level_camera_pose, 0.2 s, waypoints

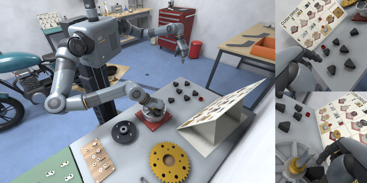R 75 577 472, 6 100 1, 100 -6 4, 20, tips 17 21 124, 26 72 125, 6 44 75, -13 40 66. L 306 483 933, 0 100 0, -36 0 93, 71, tips 17 13 122, 29 -105 124, 6 -44 75, -13 -41 68. Base. Camera 668, -4 66 75, 100 6 0
R519644368506600501600494504020t500500500i500500500m500500500r500500500 L576621483500600500464500593071t500500500i500500500m500500500r500500500 B500500500

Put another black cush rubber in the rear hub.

R519638368506600501600494504020m500500499 L576617481500600500467500594053t500489502i498516502r500500499
